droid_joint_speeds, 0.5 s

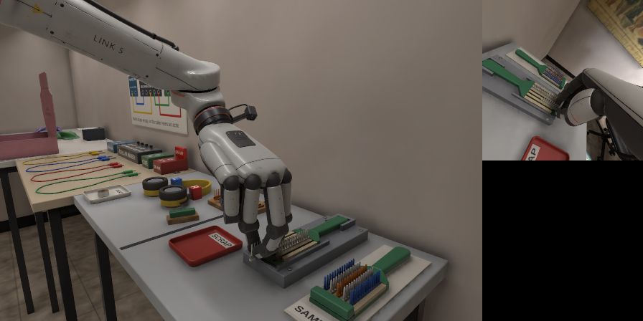R joints 17 13 101 -68 85 79, 523 -295 53, -4 -6 -100, -25 -97 7, 2, tips 20 54 177, 33 77 177, 8 78 178, -14 61 79, -32 59 72. Torso joints 309. Camera 157 -544 285, 77 60 -22, 61 -79 -2

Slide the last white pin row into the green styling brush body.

[0.00, 0.00, 0.00, 0.00, 0.00, 0.00, 0.95, 0.000, 0.000, 0.000, 0.000, 0.005, -0.001, 0.000, 0.000, 0.000, 0.000, 0.000, 0.000, 0.000, 0.000, 0.000, 0.000]
